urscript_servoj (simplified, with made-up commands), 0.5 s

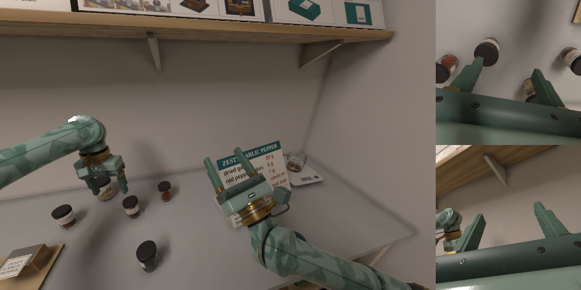R joints 40 34 -56 130 102 50 78, 491 -63 296, 77 37 52, 43 -90 0, 78. L joints 95 39 -81 72 125 -119 -109, 591 292 133, 0 2 -100, 3 100 2, 78. Torso joints 305. Base. Camera 170 -10 508, 87 -10 -48, -12 -99 0
right: servoj([0.6947, 0.5926, -0.9822, 2.2626, 1.7778, 0.8715, 1.3650])
right: rq_move(74)
left: servoj([1.6624, 0.6866, -1.4096, 1.2593, 2.1802, -2.0792, -1.9026])
left: rq_move(75)
set_torso([0.305])
set_base([0.000, 0.000, 0.0000])

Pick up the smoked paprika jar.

left: servoj([1.6556, 0.6118, -1.3942, 1.2679, 2.1851, -2.0933, -1.9643])
set_base([0.000, 0.000, 0.0001])
